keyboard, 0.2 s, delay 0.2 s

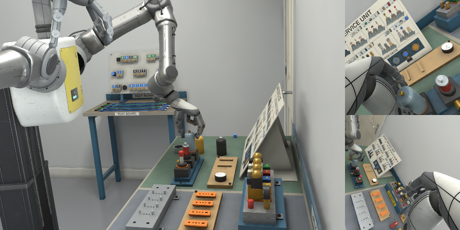R -216 13 856, 0 100 0, 93 0 36, 104, tips 9 -10 133, 25 112 135, 7 113 135, -11 113 131. L 35 414 1348, 0 100 0, -98 0 19, 37, tips 14 -24 134, 25 -80 135, 5 -74 134, -11 -47 60. Base. Camera 535, -2 24 97, 100 8 0

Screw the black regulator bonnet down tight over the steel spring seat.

L> r17 z13 index 0 1 0 ring 0 1 3
